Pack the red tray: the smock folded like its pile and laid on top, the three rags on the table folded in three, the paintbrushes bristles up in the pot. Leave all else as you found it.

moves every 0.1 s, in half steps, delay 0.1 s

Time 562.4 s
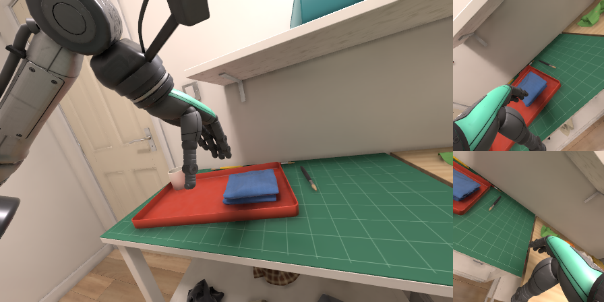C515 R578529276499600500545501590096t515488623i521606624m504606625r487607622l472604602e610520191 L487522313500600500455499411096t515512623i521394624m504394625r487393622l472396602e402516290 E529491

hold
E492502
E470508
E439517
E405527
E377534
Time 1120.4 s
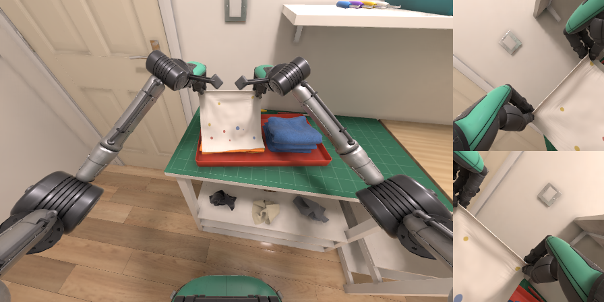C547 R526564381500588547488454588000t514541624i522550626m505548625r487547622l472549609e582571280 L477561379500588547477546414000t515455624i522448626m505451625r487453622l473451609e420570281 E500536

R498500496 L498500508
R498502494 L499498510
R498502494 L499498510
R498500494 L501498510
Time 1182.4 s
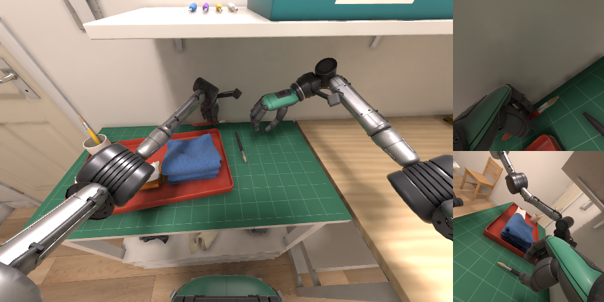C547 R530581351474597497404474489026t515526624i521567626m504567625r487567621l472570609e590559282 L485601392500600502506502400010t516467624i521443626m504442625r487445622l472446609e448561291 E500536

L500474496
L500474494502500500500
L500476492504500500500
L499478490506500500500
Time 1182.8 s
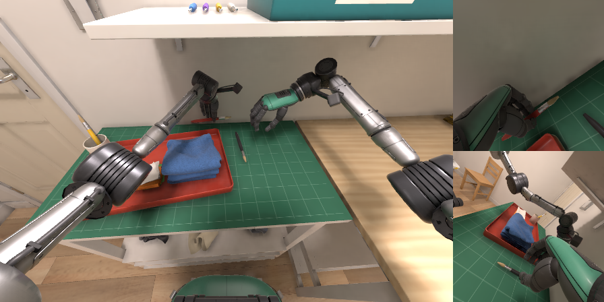C547 R530581351474597497404474489026t515526624i521567626m504567625r487567621l472570609e590559282 L485596391500600503506503400010t516467624i521443626m504442625r487445622l472446609e447560291 E500536

L499478490506500500500
L499478490506500500500
L501478490506500500500t499493498m501503499r500502499
L500486494
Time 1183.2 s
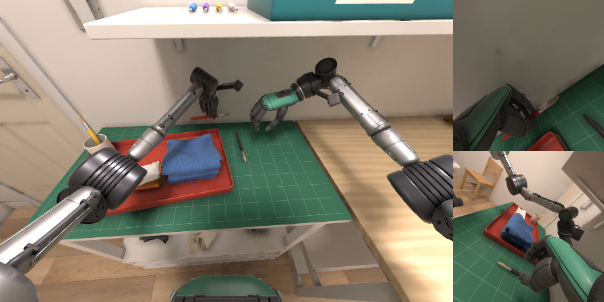C547 R530581351474597497404474489026t515526624i521567626m504567625r487567621l472570609e590559282 L485592389500600508506508400010t515467624i521443626m504442625r487445622l472446609e444563290 E500536

hold
L500498500
hold
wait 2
R488512505500498496500 L485490483504504500500
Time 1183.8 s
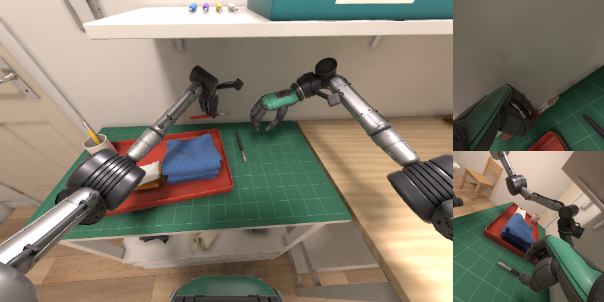C547 R530581351474597497404474489026t515526624i521567626m504567625r487567621l472570609e590559282 L485591389500600508506508401010t515467624i521443626m505443625r487447622l472446609e443563290 E500536

R478524509502498492500 L468480468506506500500
R471530512501496490500 L458476460508506500500
R471528513501496488500 L460476458508508500500
R471530512501496488500 L462476458506508500500
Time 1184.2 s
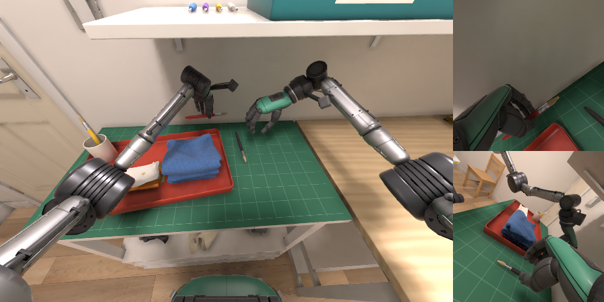C547 R526585353479598498403479488026t515526624i521567626m504567625r487567621l472570609e587559284 L481587383500599513503513401010t515467624i521443626m505443625r487447622l472446609e435568286 E500536

R475530511501498490500 L462476458506508500500e441516477
R475530511501498490500 L462476458506508500500
R475528511501496490500 L462478458506508500500
R479524511502498492500 L460480458506508500500
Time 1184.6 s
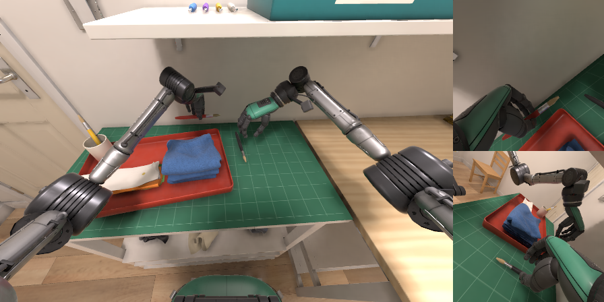C547 R520592355487599498402487485026t515526624i521567626m504567625r487567621l472570609e581558287 L473582374501598518497518402010t515467624i521443626m505443625r487447622l472446609e423573281 E500536

R484520507500498494500 L458484458506508500500
R488516505500498494500 L458488460506510500500
R492514502 L458490460504510498500
R494512502502500498500 L458492458504510498500
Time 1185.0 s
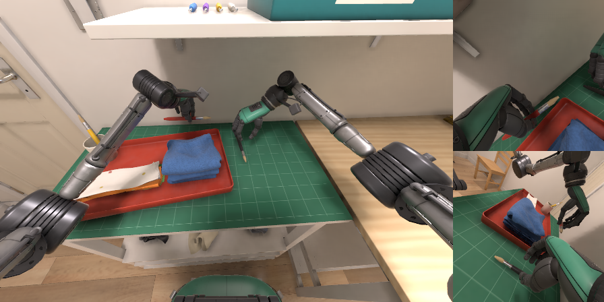C547 R517596356492600498402492483026t515526624i521567626m504567625r487567621l472570609e576558289 L465579365502597523491523403010t515467624i521443626m505443625r487447622l472446609e412576273 E500536

R496512502502500498500 L458492458504510498500
R496510502 L456494458506510500500
R494510502500500498500 L456492458506510500500
R494510500500500496500 L456492458504510498500
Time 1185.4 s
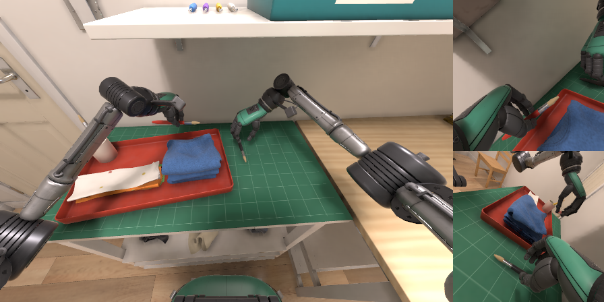C547 R516599357494600499402494483026t515526624i521567626m504567625r487567621l472570609e574558290 L455577355505596527484528405010t515467624i521443626m505443625r487447622l472446609e398576260 E500536

R494510500 L456492458504510498500
R496510502502500498500 L456494458506510498500
R496512502502500498500 L456494458506510500500e445472439
R496512502500500496500 L456494460504510500500
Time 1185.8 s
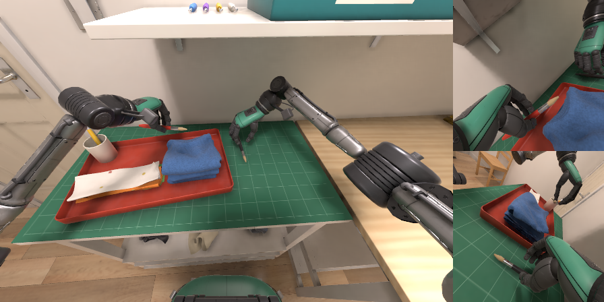C547 R515601357496600499402496483026t515526624i521567626m504567625r487567621l472570609e573559290 L448576347508595530478531408010t515467624i521443626m505443625r487447622l472446609e391574250 E500536

R496510500 L460492462504510498500
R496504500 L475496475
R498502500 L492498490
hold
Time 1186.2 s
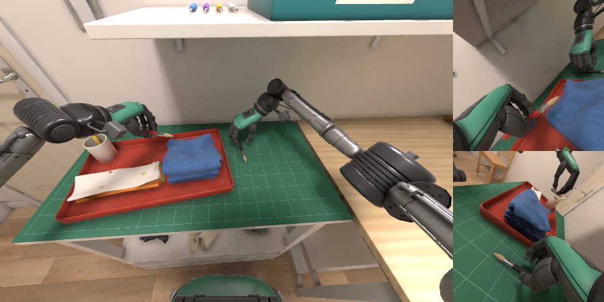C547 R514604358497600499402497483026t515526624i521567626m504567625r487567621l472570609e572559290 L441575339511594533472534410010t515467624i521443626m505443625r487447622l472446609e382568238 E500536

Lt500492498i499504499m500503498r500499500
hold
R500506498
R500514498 Lr500501500
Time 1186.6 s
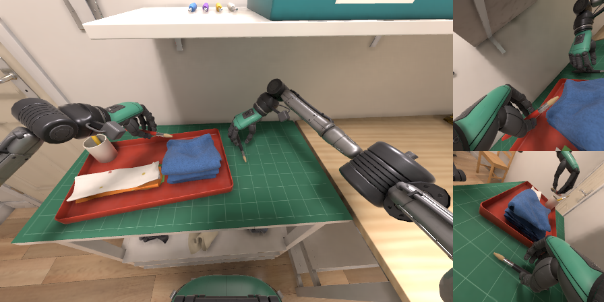C547 R514604358497600499402497483026t515526624i521567626m504567625r487567621l472570609e571559290 L441575339511594532472534410009t515467624i521443626m505443625r487446622l472446609e382568238 E500536

R502518500
R502518500
R500518500
R500518500
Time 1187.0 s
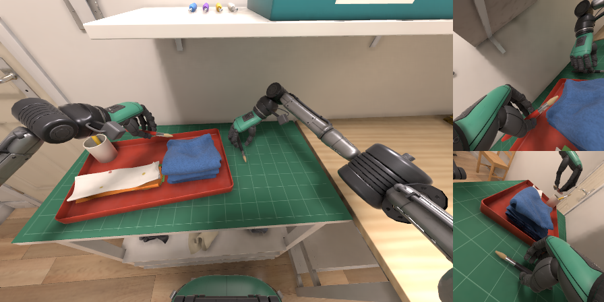C547 R514607358497600499402497483026t515526624i521567626m504567625r487567621l472570609e571560290 L441575339511594532472534410009t515467624i521443626m505443624r487446622l472446609e382568238 E500536

R500516500
R502516500
hold
hold
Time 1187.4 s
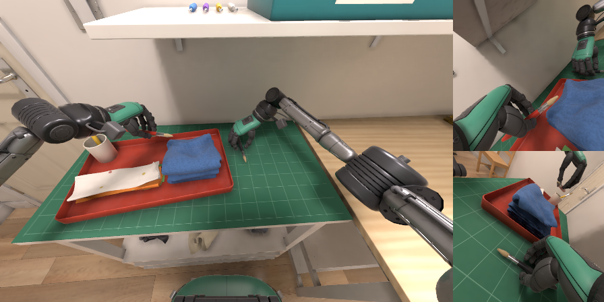C547 R514611358497600499402497483025t515527624i521567626m504567625r487567621l472570609e570561289 L441575339511594532472534410009t515467624i521443626m505443624r487447622l472446609e382568238 E500536

hold
Rt500504500i500494500m500495500r500495500l500495500
R500502500
Rt500505500i500494500m500495500r500495500l500495500
Rt500505500i500494500m500495500r500495500l500495500
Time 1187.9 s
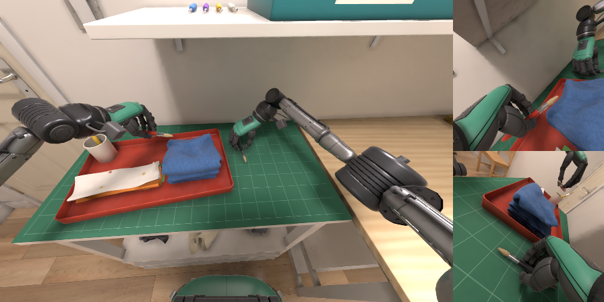C547 R514611358498600499402497483020t515528625i521562626m504564625r487563622l472566609e570561290 L441575339511594532472534410009t515467624i521443626m505443624r487447622l472446609e382568238 E500536

Rt500506500i500494500m500495500r500495500l500495500
Rt500507500i500494500m500495500r500495500l500495500
Rt500509499i500493500m500494500r500495500l501495500
Rt500510499i500496500m500494500r500495500l501495500
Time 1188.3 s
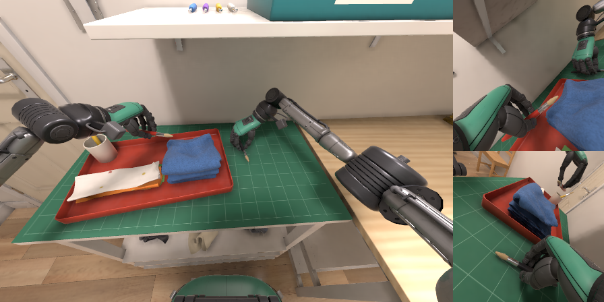C547 R514611358498600499402498483012t515529626i521555626m504557626r487557622l472559609e570561290 L441575339511594532472534410009t515467624i521443626m505443624r487447622l472446609e382568238 E500536

Rt500508498i500497498m500499499r500499500l500493500
Rt500512496i499495497m500499498r500498499l500494500
Rt501514496i499495497
Rr500499500
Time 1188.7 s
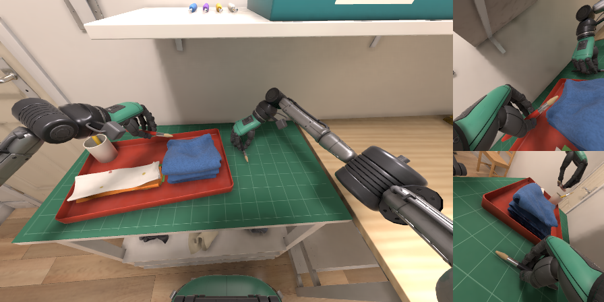C547 R514611358498600499402498483011t515529626i521554626m504556625r487555622l472553609e570561290 L441575339511594532472534410009t515467624i521443626m505443624r487447622l472446609e382568238 E500536

hold
Lm499502500r500501499
hold
hold
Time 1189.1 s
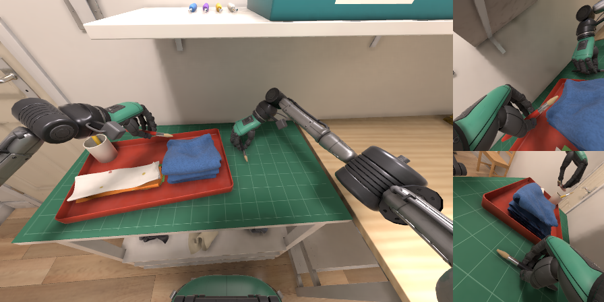C547 R514611358498600499402498483010t515530625i521555626m504556625r487555622l473551609e570561290 L441575339511594532472534410009t515467624i521443626m504443625r487447621l472446609e382568238 E500536

R498496498
R498488498t500512497r501498499
R500480500
R502476500
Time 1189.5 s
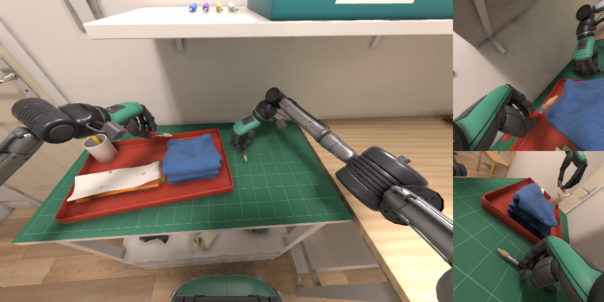C547 R514609357498600499402497483010t515531625i521555626m504556625r488555622l473551609e571561289 L441575339511594532472534410009t515467624i521443626m503443625r487447621l472446609e382568238 E500536

R502478498
R502478498
R500478496
R502480496
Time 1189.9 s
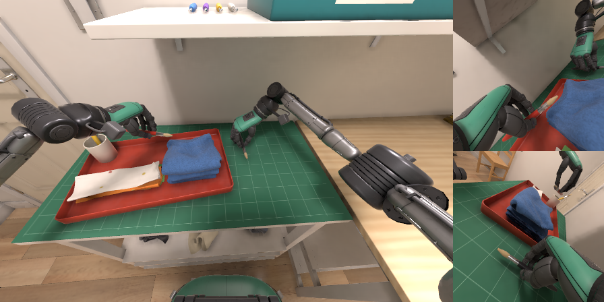C547 R515605357497600499402497483010t515531625i521555626m504556625r488555622l473551609e572560290 L441575339511594532472534410009t515467624i521443626m503443625r487447621l472446609e382568238 E500536

R502480496e512490499
R502480498
R502480498
R502480496
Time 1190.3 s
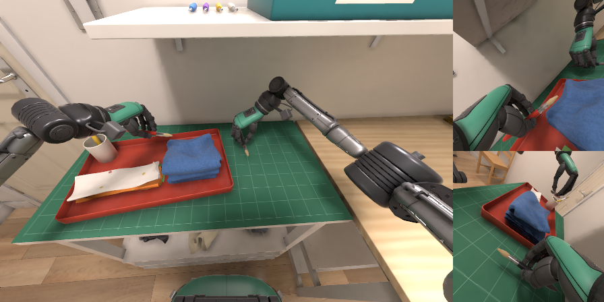C547 R515601357497600499402497483010t515531625i521555626m504556625r488555622l473551609e574558290 L441575339511594532472534410009t515467624i521443626m503443625r487447621l472446609e382568238 E500536

hold
hold
R500500500
hold
R500496500500502500500
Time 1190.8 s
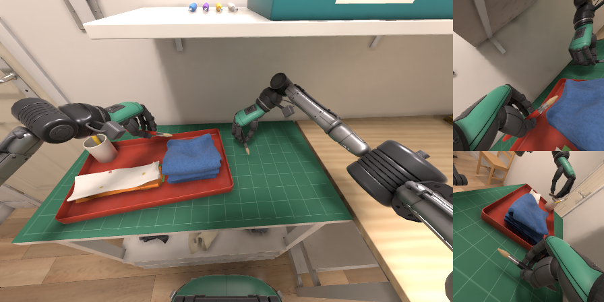C547 R515599356497600499402497483010t515531625i521555626m504556625r488555622l473551609e574558290 L441575339511594532472534410009t515467624i521443626m503443625r487447621l472446609e382568238 E500536

R504482498494510508500
R508468498489518515500
R510462495485520519500
R508462496485522519500
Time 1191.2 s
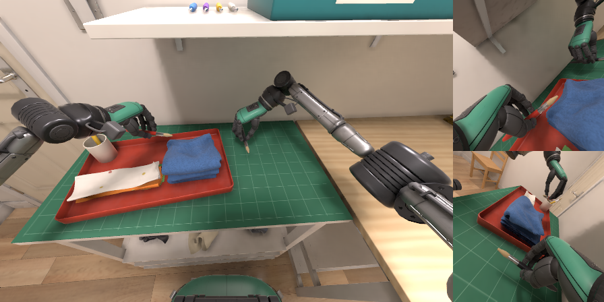C547 R516594356491599494401490492010t515531625i521555626m504556625r488555622l473551609e577558289 L441575339511594532472534410009t515467624i521443626m503443625r487447621l472446609e382568238 E500536

R508462496483522519500
R508462496483522519500
R508464496485522519500
R508468498485522519500
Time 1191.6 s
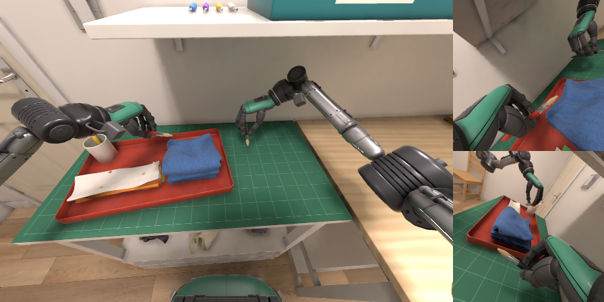C547 R517587355478596485403479507010t515531625i521555626m504556625r488555622l473551609e580559287 L441575339511594532472534410009t515467624i521443626m503443625r487447621l472446609e382568238 E500536

R506472498485522519500
R504476498485524519500
R504480498485522519500 Lt499493498m501502498
R504480498485522519500
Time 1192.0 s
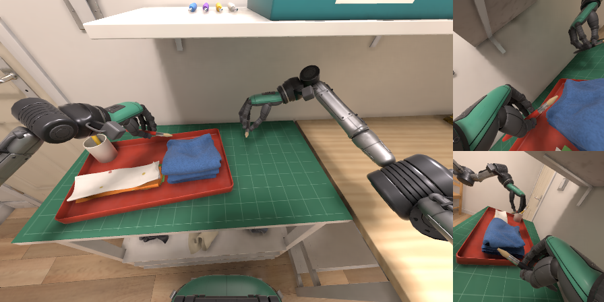C547 R517581354463591479409469526010t515531625i521555626m504556625r488555622l473551609e584562284 L441575339511594532472534410009t515467624i521443626m503443625r487447621l472446609e382568238 E500536

R504480498485522519500
R504482498483522519500t499511497i500493498e523512479
R504482498483522521500 Lt501496499i500503499m500500501l500501500
R502482498485522521500
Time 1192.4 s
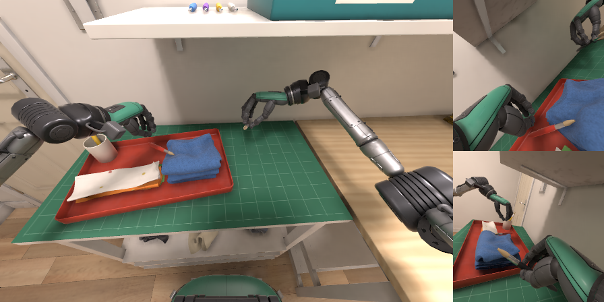C547 R518576354446581476421461547010t515531625i521555626m504556625r488555622l473551609e590565279 L441574339511594532472534410000t514461623i520447625m504445623r487447621l472446609e382568238 E500536

R502480498485522519500 Lt501500502i501502501m500502502r500502501
R504482496485522519500 Lm500503501
R504482496485522519500 Lt500499501m500504500
R502482496485522519500 Lm500501500
